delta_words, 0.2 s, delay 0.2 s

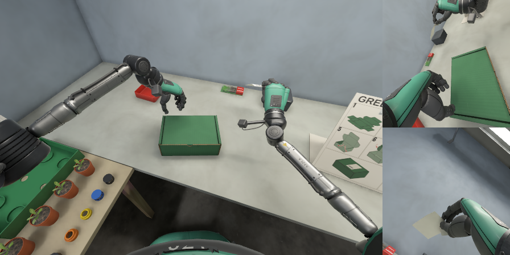R 296 366 516, 21 34 92, 1 -94 35, 0, tips 19 43 124, 24 53 125, 7 49 124, -10 43 56, -22 42 51. L -70 425 454, -7 100 -1, -87 -7 -48, 41, tips 15 -18 124, 21 -75 125, 4 -75 125, -13 -76 122, -27 -78 109. Base. Head -3 46. Camera 576, 0 76 64, 100 0 0

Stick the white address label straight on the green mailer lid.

R left 95 up 8 near 45 tipaway 1 ccw 2t495511495i498493497m499496498r500499500l500500500 L right 0 open 1t500500500i500500500m500500500r500499500l500500500 B500500500
